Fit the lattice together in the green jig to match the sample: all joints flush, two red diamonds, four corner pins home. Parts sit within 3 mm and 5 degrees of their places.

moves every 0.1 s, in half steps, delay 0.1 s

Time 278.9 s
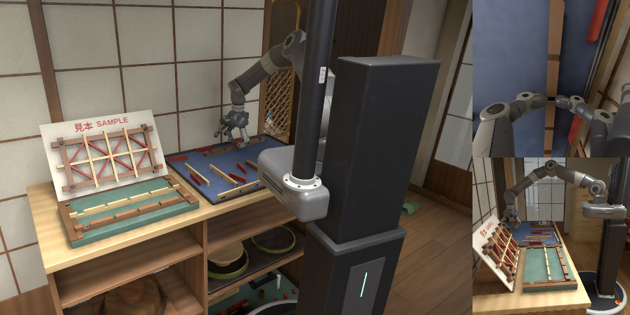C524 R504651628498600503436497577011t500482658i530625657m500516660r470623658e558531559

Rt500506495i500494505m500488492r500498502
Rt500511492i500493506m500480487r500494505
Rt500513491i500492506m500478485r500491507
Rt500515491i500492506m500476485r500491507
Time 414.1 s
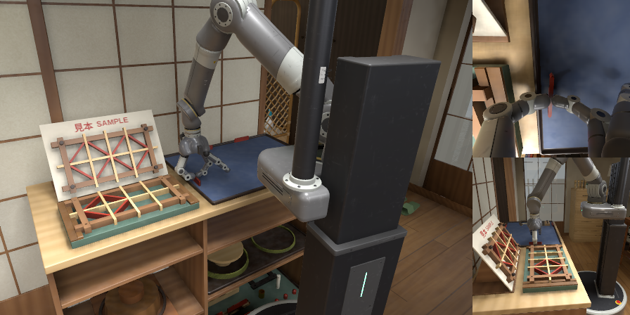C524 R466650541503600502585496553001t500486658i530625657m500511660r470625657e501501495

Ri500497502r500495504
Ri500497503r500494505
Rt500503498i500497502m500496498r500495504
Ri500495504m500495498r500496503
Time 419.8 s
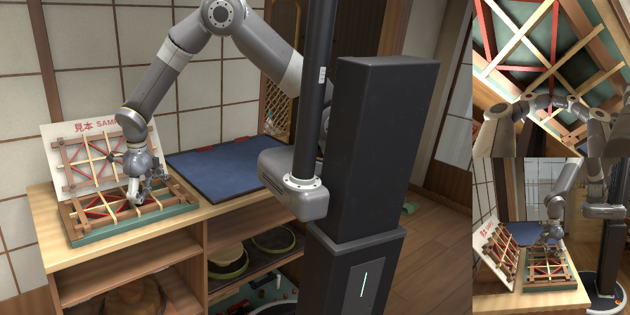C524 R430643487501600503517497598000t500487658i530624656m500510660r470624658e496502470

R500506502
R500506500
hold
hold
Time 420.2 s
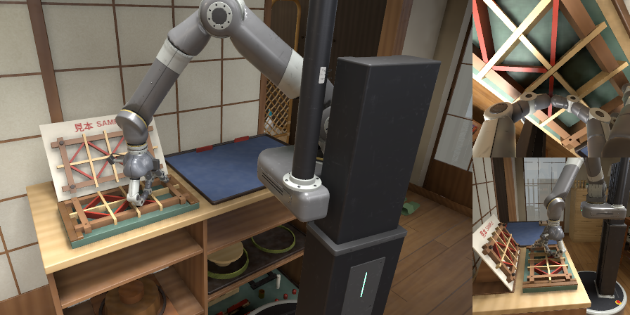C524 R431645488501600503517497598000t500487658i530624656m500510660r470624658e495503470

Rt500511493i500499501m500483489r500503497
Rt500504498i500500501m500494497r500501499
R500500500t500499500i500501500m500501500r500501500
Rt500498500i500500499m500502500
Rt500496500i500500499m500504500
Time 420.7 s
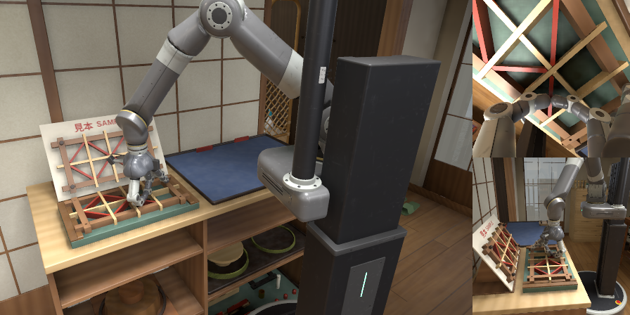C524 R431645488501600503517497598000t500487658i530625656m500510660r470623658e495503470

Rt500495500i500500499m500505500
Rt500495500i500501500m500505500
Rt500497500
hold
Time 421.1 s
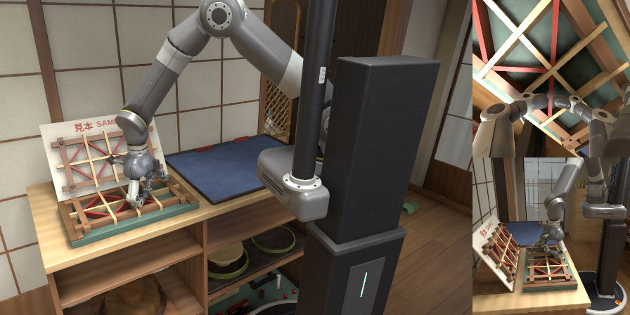C524 R431645487501600503517497598009t500482658i530625656m500515660r470624657e495503470

Ri500499501
hold
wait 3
R502482500
R503468503500502500500
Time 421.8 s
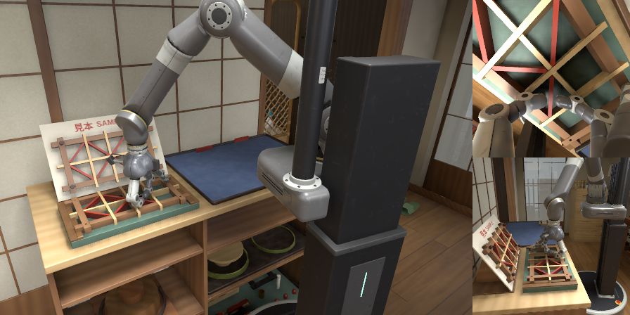C524 R431645487501600503517497598012t500481658i530625657m500516660r470624657e495503470

R512464514500506500500
R525470527500510498500
R543480551500520500500
R560494572500530500500
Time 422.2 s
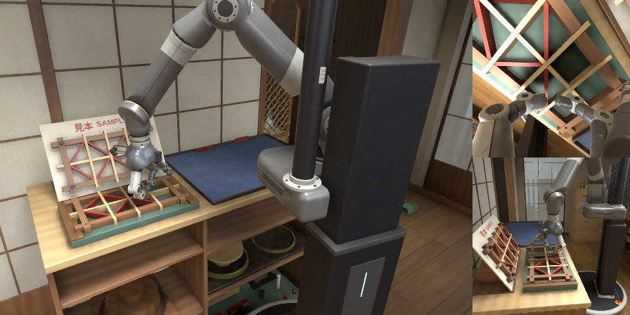C524 R433638490501600503522497598012t500481658i530625657m500516660r470624657e499498471

R570500588500540500500
R574500593500548500500
R573498598500554500500
R569498599500558498500
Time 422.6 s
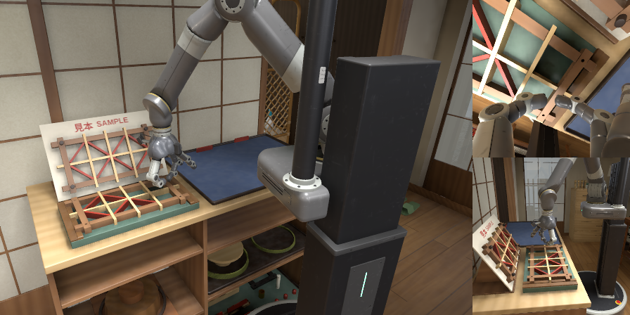C524 R448637509501600502549498587012t500481658i530625657m500516660r470624657e505493477

R563500600500560498500
R557502601500562500500
R551500601502562500500
R545500602501560498500
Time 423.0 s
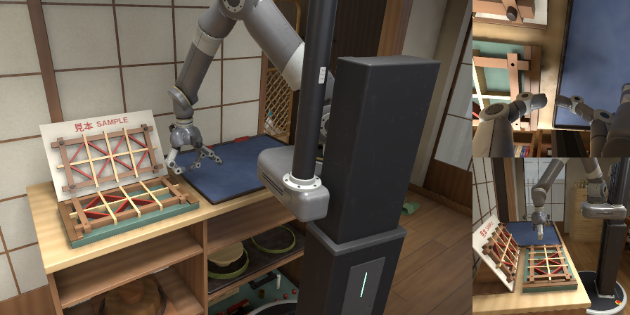C524 R462637531502600501583498556012t500481658i530625657m500516660r470624657e507493486

R535500603500560498500
R529500604500560500500
R522498608502560500500
R515500607502558500500
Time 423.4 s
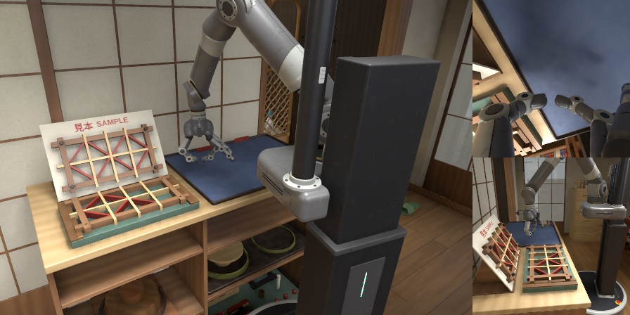C524 R471637554503600500599497511012t500481658i530625657m500516660r470624657e504497495

R507502607502558500500
R502500611502560500500
R496498612500560500500
R492500611500558502500
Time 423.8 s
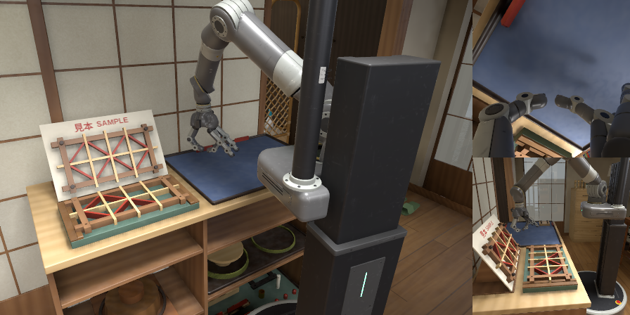C524 R473637578504600499594496466012t500481658i530625657m500516660r470624657e499508505

R486502612502554501500
R483502611502550500500
R481510603502540500500
R484522588502530501500
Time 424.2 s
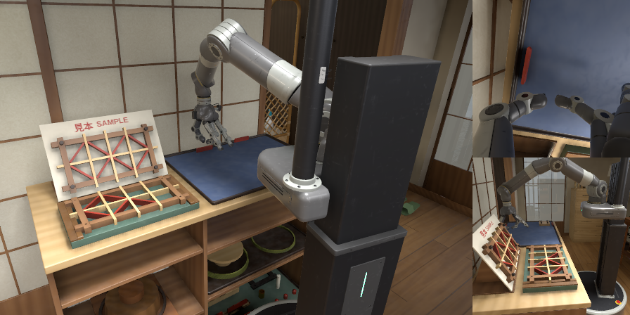C524 R471637602504600497571495430012t500481658i530625657m500516660r470624657e496525520

R488526561501520504500
R492524537501512504500
R496514517
R499506504502500501500
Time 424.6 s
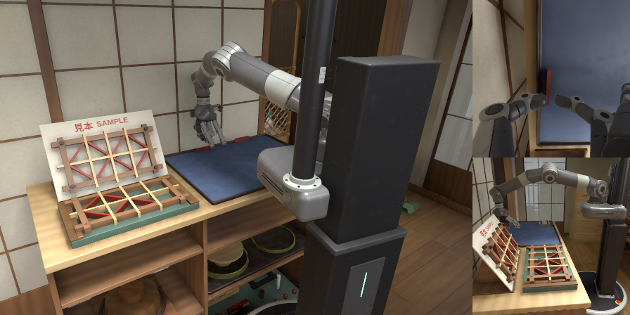C524 R468642617503600496557495418012t500481658i530625657m500516660r470624657e498541532

R500500498
hold
hold
hold
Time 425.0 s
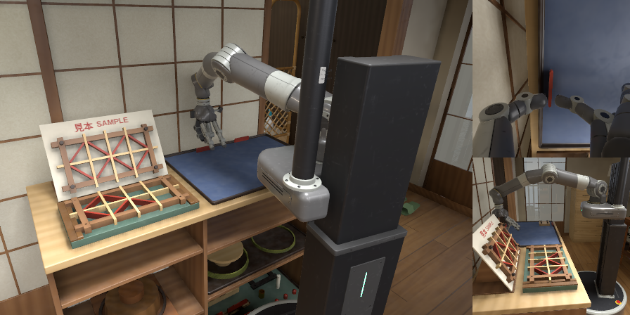C524 R468643617502600497557496418012t500481658i530625657m500516660r470624657e498541532

R500512500
R500524500
R500530500
R500528500
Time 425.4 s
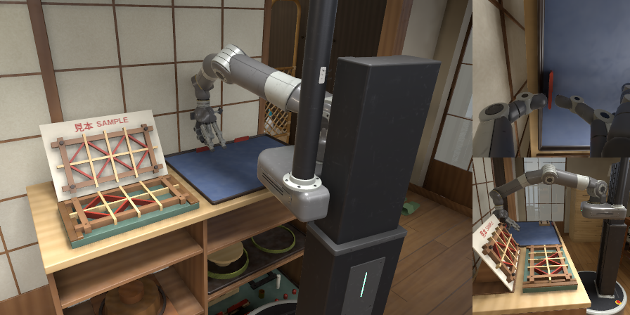C524 R468645617502600497557496418012t500481658i530625657m500516660r470624657e498543532

R500520500
R500512500
hold
hold
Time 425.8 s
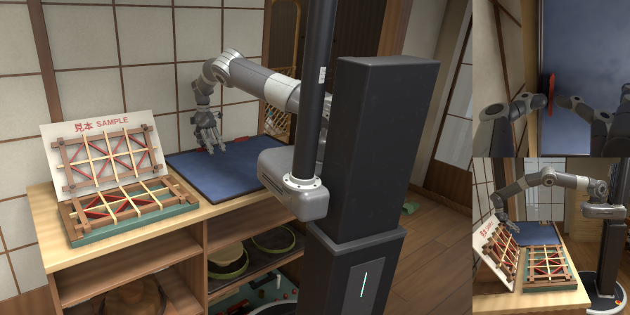C524 R468650617502600497557496418012t500481658i530625657m500516660r470624657e498545533

hold
Rt500506500m500495500
hold
Rm500494500
Rt500504500m500494500
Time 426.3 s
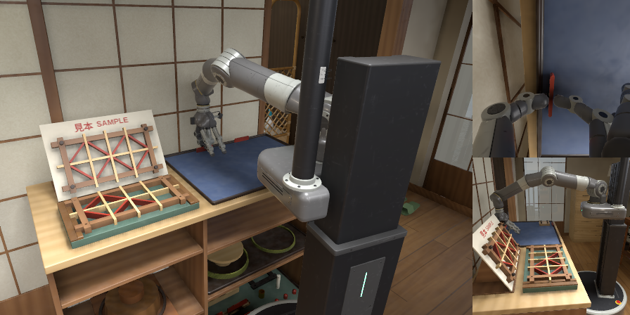C524 R468650617502600497557496418005t500484658i530625657m500513661r470624657e498545533

Rt500504500
Rt500502498i500499501m500495497r500499501
Ri500496504m500495496r500496503
Rt500503498i500494505m500493496r500495504
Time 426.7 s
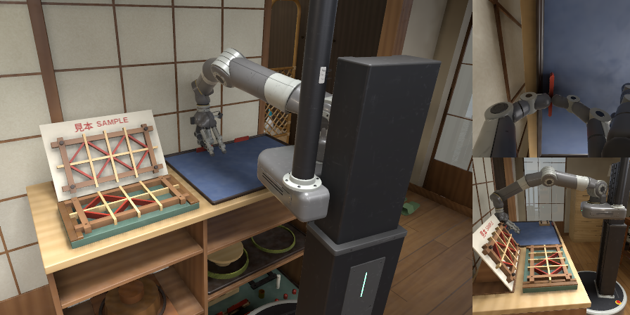C524 R468650617502600497557497418000t500487659i530625657m500510661r470624657e498545533

Rt500504498i500496504r500495504
Rt500505498i500497502m500493497r500496504
Rt500505497i500496503m500492496r500495504
R500494500
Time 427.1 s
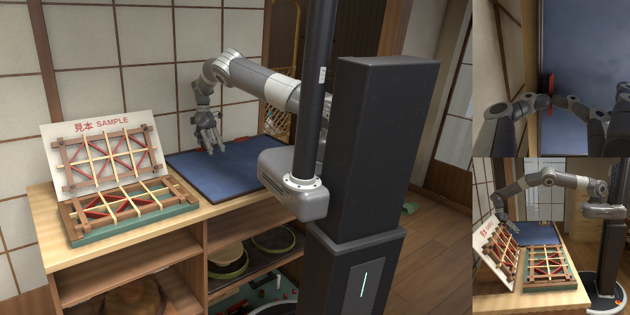C524 R468650617502600497557496418000t500487658i530619662m500510660r470619662e498545533

R500482500t500506497i500495504m500490495r500499501
R501458498i500495503r500497502
R502434491t500507496i500496503m500489494r500497502
R503428479500498500500i500496502m500488493r500499501
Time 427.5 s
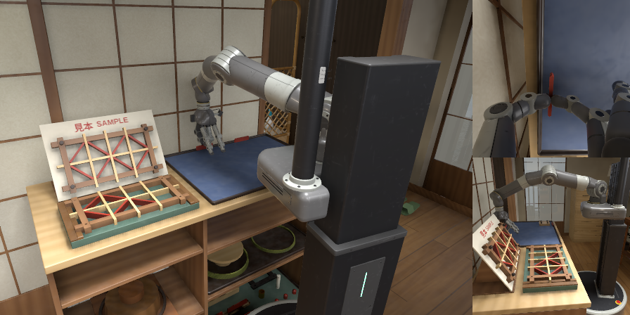C524 R468646617502600497557496418000t500487658i530614666m500509661r470615665e498542532

R506438457500496500500t500508495i500497502r500498501
R507460435500494498500
R511482415500492498500t500509495i500498502m500486492r500499501
R512496403500488498500t500509494i500497502m500486491r500496502
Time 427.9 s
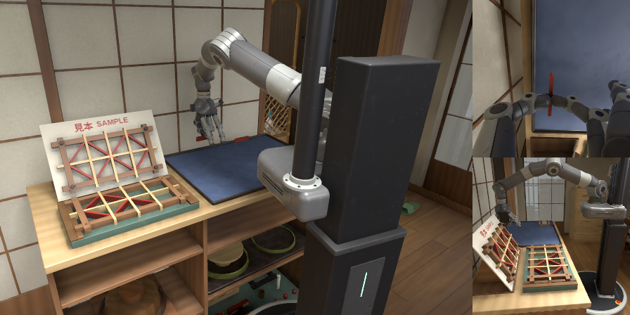C524 R469633608502600498560497420000t500487658i530610668m500509661r470611668e497527522

R509498399498486499500
R504498398498484499500t500510493m500484490r500499501
R500500397500482498500t500511493i500497501r500496502
R494500399500480498500i500497502m500483489r500496502
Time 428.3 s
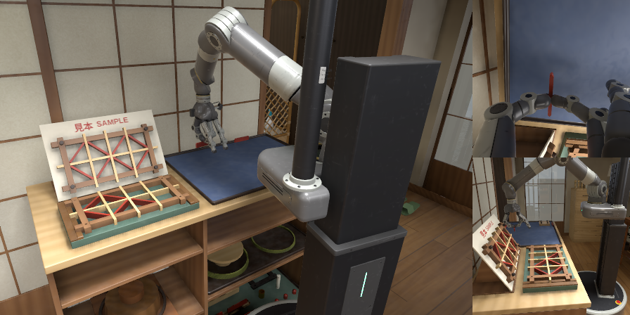C524 R470632586502600498568497426000t500487659i530607670m500509661r470609669e496513506

R486500400498478499500t500512493i500497502m500482489r500499500
R479500402498476499500t500512492i500497502m500481488r500497502
R473500404500472498500i500497502r500496502
R467500403500472498500t500513492i500497501m500480487r500495503
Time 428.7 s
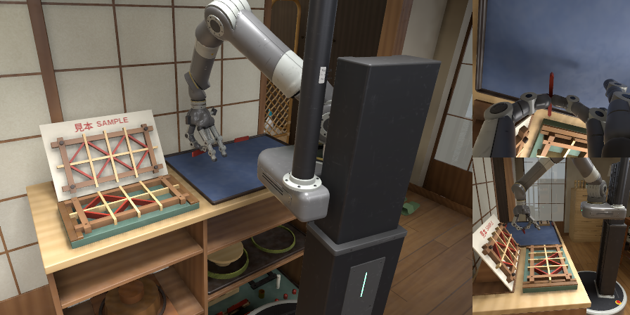C524 R468632564502600498579497439000t500487659i530603672m500509661r470606671e497504492

R459500405498472499500
R451500409498474499500t500514491i500497501m500479486r500496502
R443500409500476500500t500514490i500497501m500478485
R437500408500478500500
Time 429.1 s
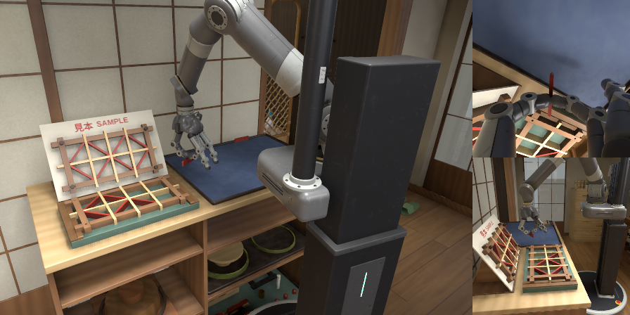C524 R458632543503600499590497457000t500487659i530600674m500509661r470600674e498500480

R431500410498480500500i500497502m500477484r500497501
R426502413498482500500
R422502414500484500500
R418500415500486500500t500515490i500498501r500498501
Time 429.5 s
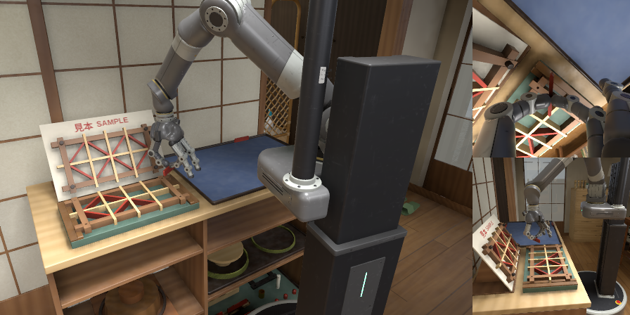C524 R443632523503600499596496472000t500487659i530597676m500509661r470596675e496501470

R418500417500490500500
R428508431498492500500
R444520448499494502500
R465526467500496502500
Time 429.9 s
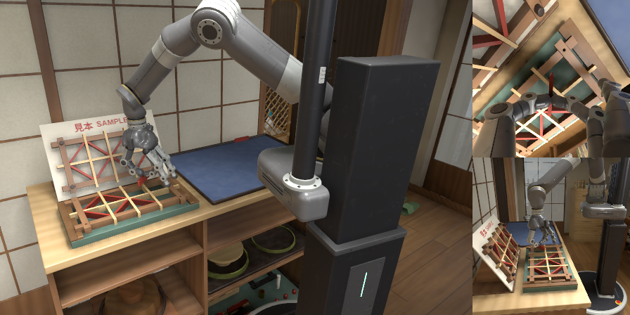C524 R427632507504600499598496480000t500487659i530595676m500509661r470595676e491508461

R484526483
R495518495
hold
R500500500
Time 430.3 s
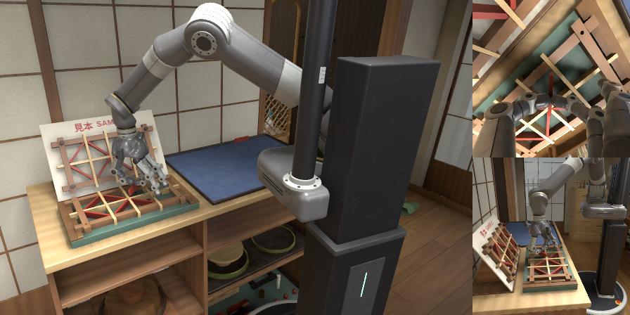C524 R420638501504600500598496482000t500487659i530595676m500509661r470594676e488513460

hold
hold
Ri500513493r500513493
hold
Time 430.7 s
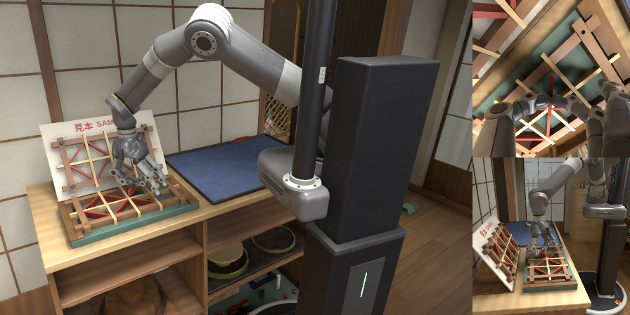C524 R420638501503600500598497482000t500487659i530595676m500509661r470595676e488513460

Ri500513492r500513493
Ri500513492r500513492
Ri500513491r500513491
Ri500512491r500512491
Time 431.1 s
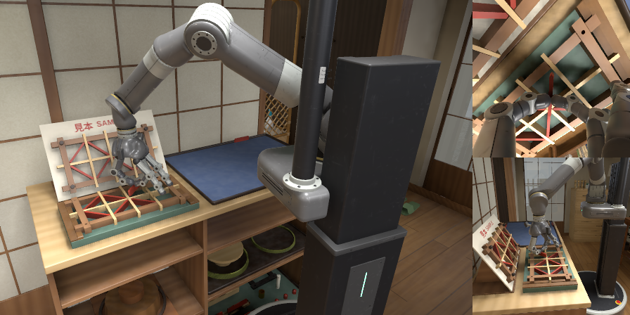C524 R420638501503600500598497482000t500487659i530615665m500509661r470613666e488513460

Ri500505496r500511491
Ri500505496
hold
hold
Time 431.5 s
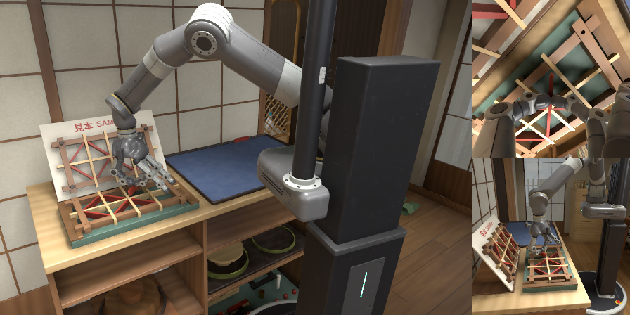C524 R420638501503600500598497482000t500487659i530622659m500509661r470625656e488513460

R500502502498500500500
R499504506495500503500
R499506506493500504500
R501506504494500501500
R503506503496500501500
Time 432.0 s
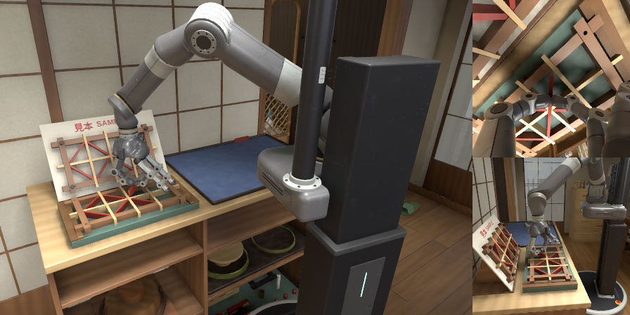C524 R420639502502600496598498482000t500487659i530622659m500509661r470626656e488513462

R501504506
hold
R501502504502500500500
R500504500504500499500
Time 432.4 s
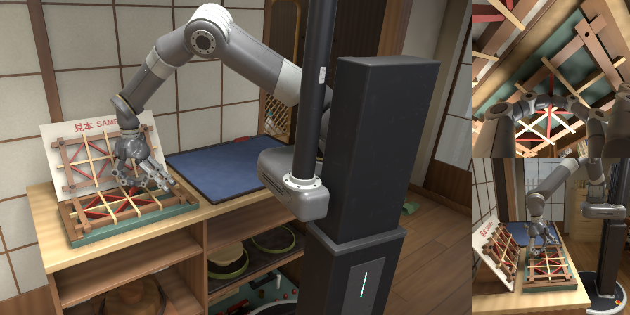C524 R420640502501600495598498482000t500487659i530622659m500509661r470626656e487513464

R500506498506500499500
R500508498
R501510498504500501500
R501510498
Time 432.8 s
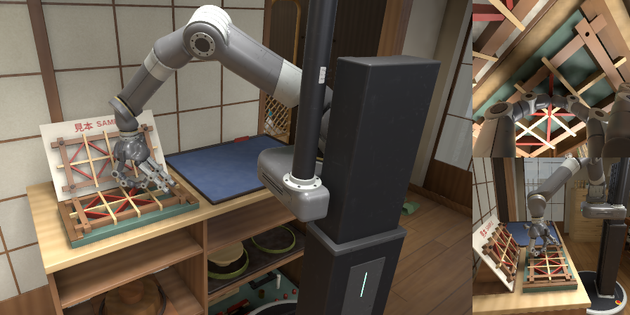C524 R420641502502600498598497482000t500487659i530622659m500509661r470626656e487514462

R501510498502500500500
R500510500
R500510500
R500506500
